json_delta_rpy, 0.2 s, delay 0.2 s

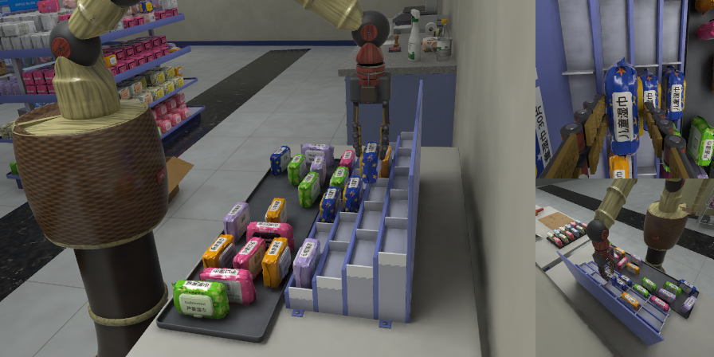R 792 -69 249, -1 0 -100, -99 12 1, 44. Base. Camera 780 -1194 678, -20 89 -40, 98 17 -10

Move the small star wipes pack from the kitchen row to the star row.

{"arm": {"position": {"x": 0.8, "y": 2.5, "z": -1.0}, "grip": 0.31}}
